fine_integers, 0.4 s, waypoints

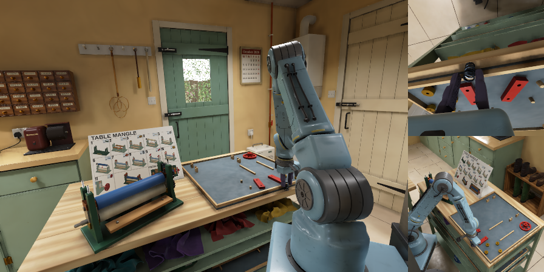R 161 -374 892, 0 0 -100, 68 74 0, 28. Base. Camera 144 460 1291, 41 -89 -21, -91 -41 -6
16118,-37382,89234,11408,29220,-30,2839,0,0,0

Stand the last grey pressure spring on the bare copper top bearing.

15948,-37509,88541,11430,29282,-60,39,5,-4,-3
